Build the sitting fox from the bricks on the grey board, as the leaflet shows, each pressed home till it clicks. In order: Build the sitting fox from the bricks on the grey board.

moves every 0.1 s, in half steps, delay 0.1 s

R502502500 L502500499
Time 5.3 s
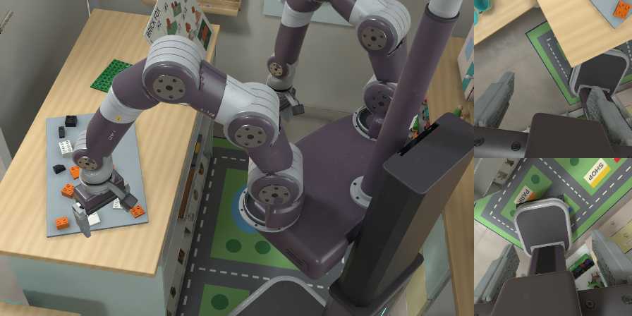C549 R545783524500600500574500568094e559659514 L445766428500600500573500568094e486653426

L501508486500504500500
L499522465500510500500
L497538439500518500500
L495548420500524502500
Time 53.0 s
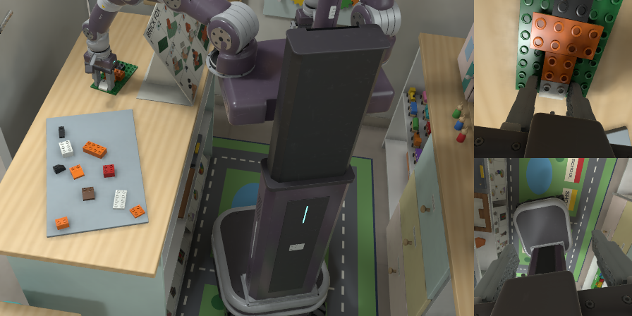C549 R577783618500600500598500518094e585659602 L411822601500600501594500465039e449710579

L500448485498498501500
L499444454500488500500
L498458419500478500512
L495478396498472500500
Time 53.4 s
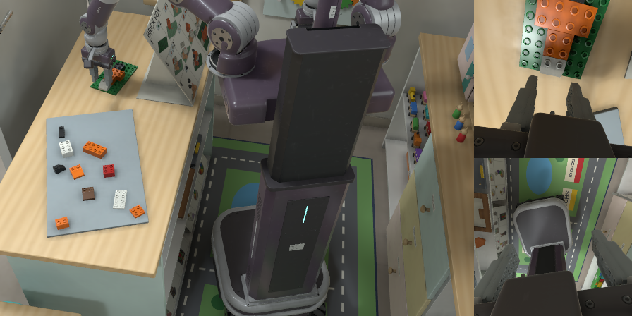C549 R577783618500600500598500518094e585659602 L411811592499600500596501472048e448698573

L495494389499470498500
L493502387500468498500
L493502387500468500500
L496500386498468500500
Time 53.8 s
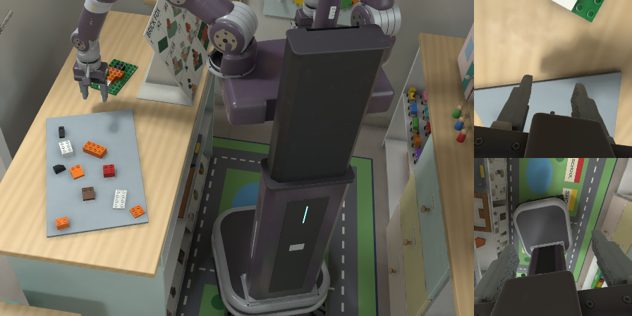C549 R577783618500600500598500518094e585659602 L409811569500600501600500495051e444694559

L496502386498468500500
L493502387498470500500
L495502387498470500500
L496502386498468500500
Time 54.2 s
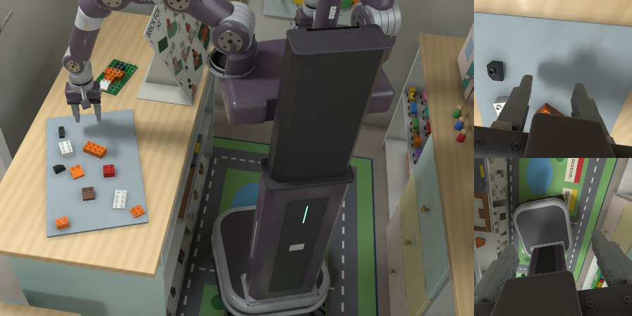C549 R577783618500600500598500518094e585659602 L408811545500600501598500518051e442693543

L496502386498468501500
L493502387498470501500
L493502389498470500500
L495506396498470500500
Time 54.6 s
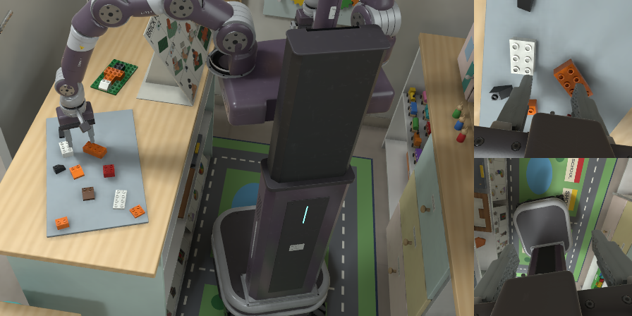C549 R577783618500600500598500518094e585659602 L407811518500600500591500542051e442694527

L495510406498474500500
L498520435498482500500
L500524467500488502500
L501516488
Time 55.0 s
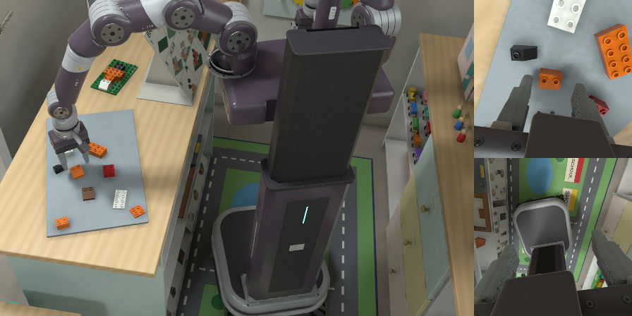C549 R577783618500600501598500518094e585659602 L406814507500600500585500552051e442699518

L501506496
L500500500498500500500
hold
hold
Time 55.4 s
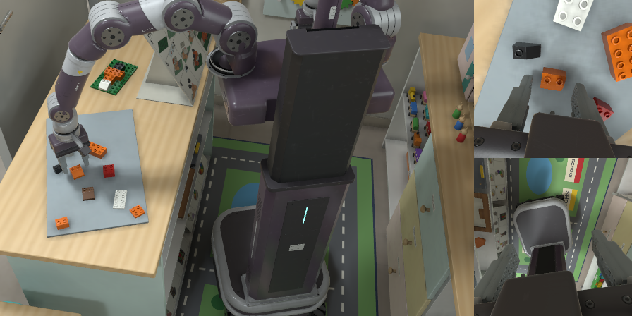C549 R577783618500600500598500518094e585659602 L406815507500600500585500553051e442699518

L502502499500500500496
L502506499
L502510499
L502512500
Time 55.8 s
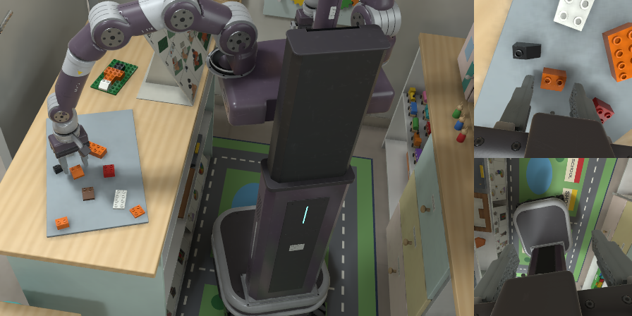C549 R577783618500600501598500518094e585659602 L406816507500600500585500553047e442700518

L502514500
L502512500
L502512499
L502512499
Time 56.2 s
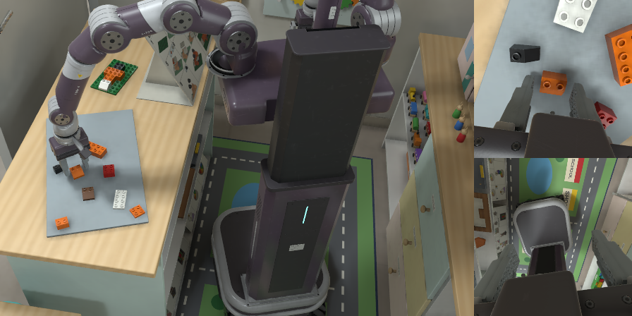C549 R577783618500600500598500518094e585659602 L406819507500600500585500553047e441702518

L502512499
L502512500500498502500
L502510500
hold
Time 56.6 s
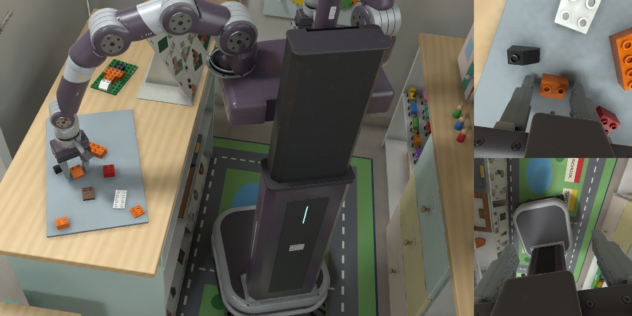C549 R577783618500600501598500518094e585659602 L406821507500600499584500554047e441704518

hold
L502500500502500500460
L502500500502500500460
L502500499500500500460
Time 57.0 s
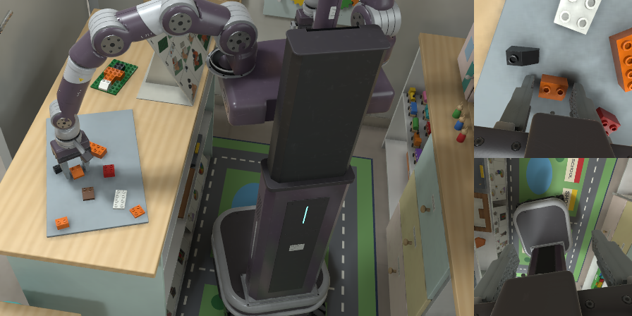C549 R577783618500600501598500518094e585659602 L406821507500600500584500554030e441704518

L502502499500500500490
L502502500500500500490
L500500500500500500490
hold
L502502500
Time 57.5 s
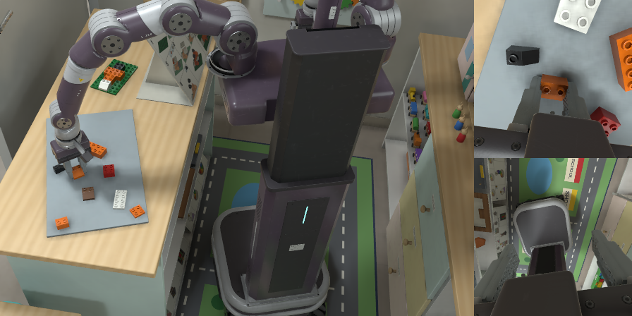C549 R577783618500600500598500518094e585659602 L406821507500600500584500554030e441704518

hold
hold
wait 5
L501474504
L501446511500502500500
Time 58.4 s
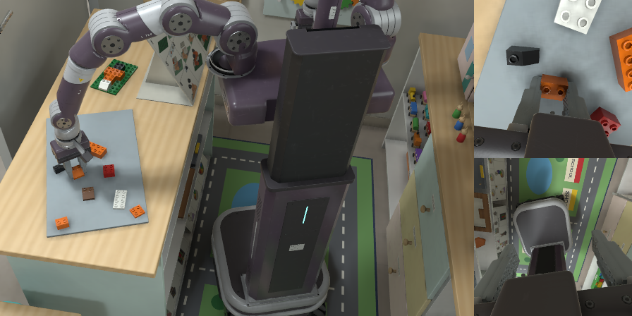C549 R577783618500600501598500518094e585659602 L406819507500600500584500554030e441703518

L506440541500510500500
L510450577500520500500
L512472600500526498500
L511490610500528498500
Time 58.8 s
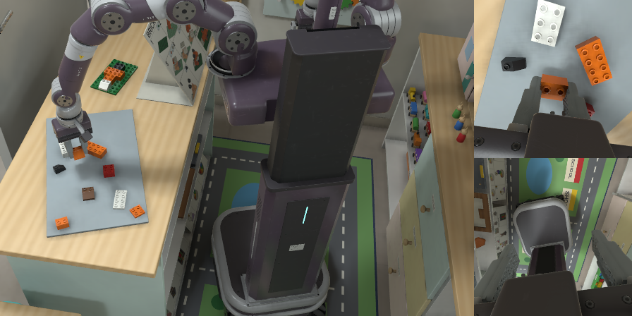C549 R578783618500600501598500518094e585659602 L408809524500600499591500541030e442691528

L513500613500528498500
L513500613502528500500
L513500613502528500500
L513500613502528500500
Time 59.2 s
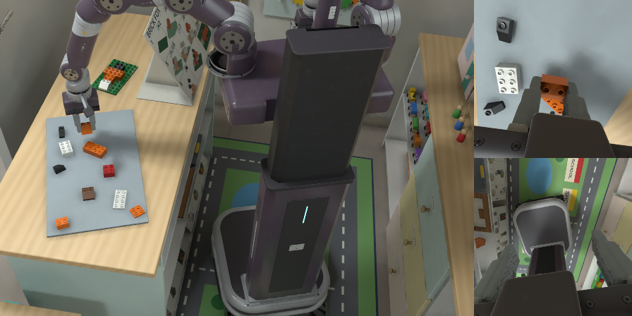C549 R577783618500600501598500518094e585659602 L410808548500600499598500521030e443690544

L513500613502528500500
L513500613502528500500
L513500613502528499500
L513500613502528500500
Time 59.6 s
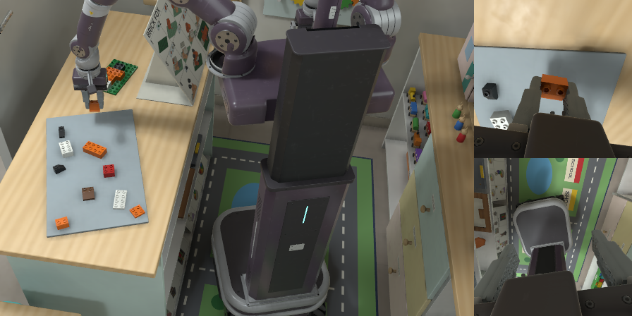C549 R577783618500600500598500518094e585659602 L412808572500600499600500501030e445691560

L513500613502528500500
L513500613502528500500
L513500613502528500500
L513500613502528500500
